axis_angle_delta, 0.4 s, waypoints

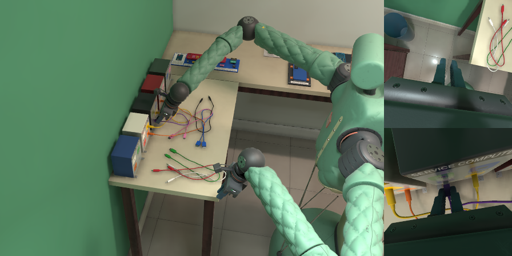R 902 -135 47, 49 -1 -87, -2 -100 0, 13. L 555 377 199, 43 -1 -90, -2 -100 0, 12. Base. Camera 519 1299 1366, 11 -72 -68, -99 -16 1

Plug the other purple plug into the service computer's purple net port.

right position: 1.3 0.0 0.0; rotation: 0.20 -0.98 0.03 0.4; gripper: 0.0
left position: 0.0 0.0 0.0
base: 0.0 0.0 0.0
